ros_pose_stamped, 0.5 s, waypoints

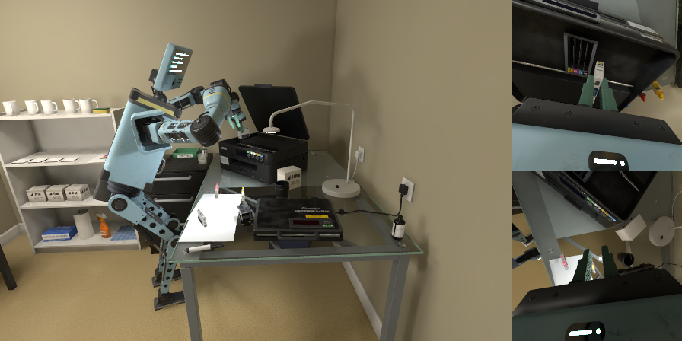R 452 -261 361, 39 18 -90, 88 -36 31, 20. L 572 17 270, 27 13 -95, -40 92 1, 12. Base. Camera 19 -1606 621, 35 87 -34, 92 -38 -3
right_pose: {position: {x: 0.4522, y: -0.2606, z: 0.3612}, orientation: {x: 0.795, y: 0.566, z: 0.215, w: 0.042}}
right_gripper: {position: 0.0195}
left_pose: {position: {x: 0.5724, y: 0.0169, z: 0.2701}, orientation: {x: -0.201, y: 0.968, z: 0.038, w: 0.147}}
left_gripper: {position: 0.0118}
base: {forward: 0.0000, left: 0.0000, turn_left: 0.000}

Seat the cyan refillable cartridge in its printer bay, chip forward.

right_pose: {position: {x: 0.3739, y: -0.3660, z: 0.2711}, orientation: {x: 0.706, y: 0.707, z: 0.042, w: 0.018}}
right_gripper: {position: 0.0255}
left_pose: {position: {x: 0.5906, y: -0.0154, z: 0.2295}, orientation: {x: -0.201, y: 0.967, z: 0.038, w: 0.153}}
left_gripper: {position: 0.0000}
base: {forward: 0.0001, left: 0.0000, turn_left: 0.000}
